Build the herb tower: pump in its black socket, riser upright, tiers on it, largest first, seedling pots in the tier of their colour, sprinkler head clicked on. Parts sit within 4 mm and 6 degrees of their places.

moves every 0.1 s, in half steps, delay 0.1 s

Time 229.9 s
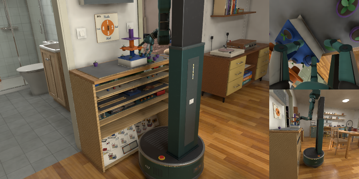C521 R521598719461591486584530455067t500458653i536521653m465520652e555558654

R494502495
Rm498501501
hold
Rm498501501
Rm497501501
hold
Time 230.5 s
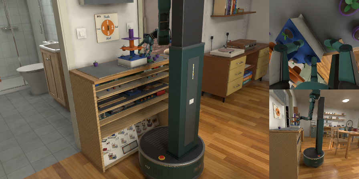C521 R521598719461591486584530455067t500458653i536521653m464521652e555558653

hold
R498502499
Rm497502501
R497502497
hold
R497502497
R497502497
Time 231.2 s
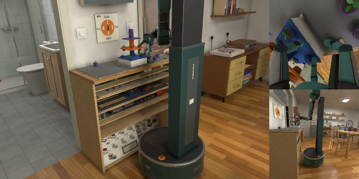C521 R520598718461591486584530455068t500458653i536521653m463522653e555558653

hold
Rm499501500
R503500503
R508498507
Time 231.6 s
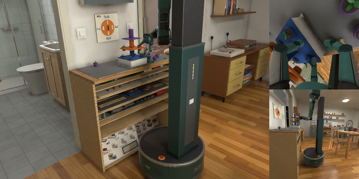C521 R520598718461591486584530455068t500458653i536521653m462522653e555558653

R514492512
R518488513m501499500
R518486516
R518486516
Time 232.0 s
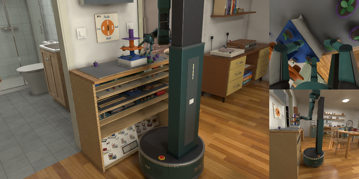C521 R523596720461591486584530455069t500458653i536521653m462522653e556558656

R511490509
hold
R500498500
hold
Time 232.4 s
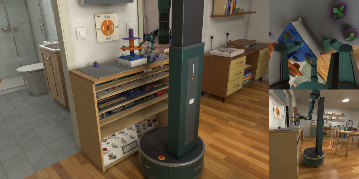C521 R525595722461591486584530455068t500458653i536521653m463522653e556557657

hold
hold
R508490507
R518478513
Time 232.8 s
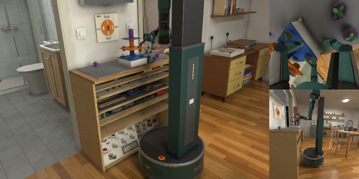C521 R525594722461591486584530455068t500458653i536521653m463522653e556557658

R530470518
R538472517500504500500
R561476516497510500500
R586484509493516499500
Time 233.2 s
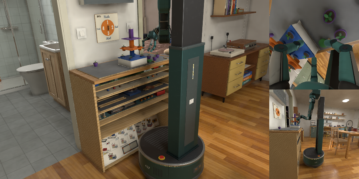C521 R534588726460591487583530452068t500458653i536521653m463522653e559556662

R608494501490522499500
R620504494490526499500
R627508489491530498500
R627508486491532498500
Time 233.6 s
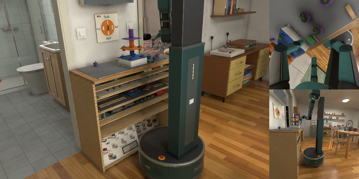C521 R557588725458590489573526436068t500458653i536521653m463522653e566555663

R629510483491532498500
R629508483493532496500
R628508482492532493500
R628508482492532493500
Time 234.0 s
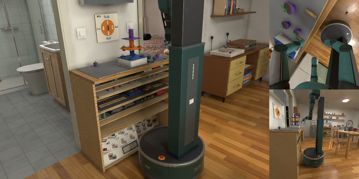C521 R584590722457590494556521420068t500458653i536521653m463522653e575553664

R628508479494532495500
R627506476495532493500
R627506473497534492500
R626504472497534492500
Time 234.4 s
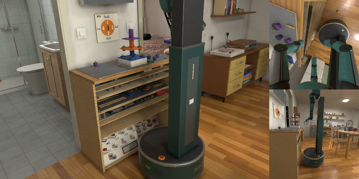C521 R611591717459591500536516408068t500458653i536521653m463522653e586550664

R624504471497534492500
R624504471496536489500
R624502471496536489500
R623502469498536487500
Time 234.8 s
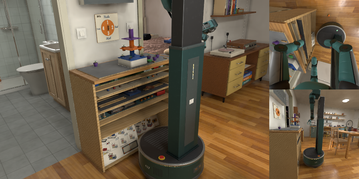C521 R633592712465593507515513402068t500458653i536521653m463522653e596545662

R623502466498536487500
R620502467501538487500
R617504467499538486500
R611508467499538486500
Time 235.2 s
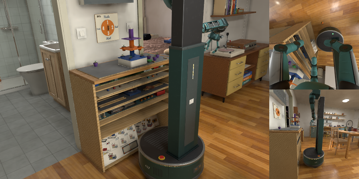C521 R662593705476596515487512402068t500458653i536521653m463522653e610536659

R594512471499534486500
R576514474499530489500
R555514479499524492500
R539512486499516492500
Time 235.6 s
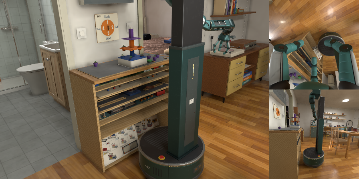C521 R679595699487597518467513407068t500458653i536521653m463521653e618529657

R521508492500508494500
R507502498500504497500
R500500500
hold
